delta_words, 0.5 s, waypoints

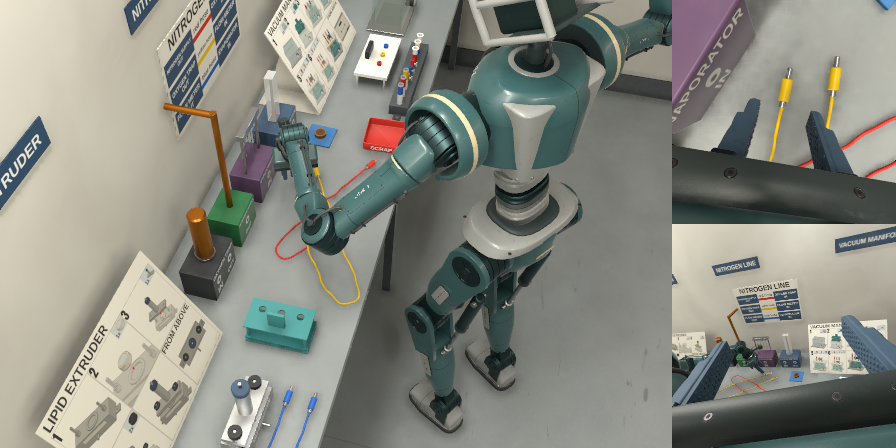R 507 839 1598, -100 7 4, 4 -3 100, 110. L -121 1430 1365, -3 95 32, 99 -1 12, 48. Base. Camera 1497, -1 77 64, 100 1 0

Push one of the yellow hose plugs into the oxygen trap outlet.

R right 0 L left 1 down 46 away 16 tipaway 0 close 24 B500500500
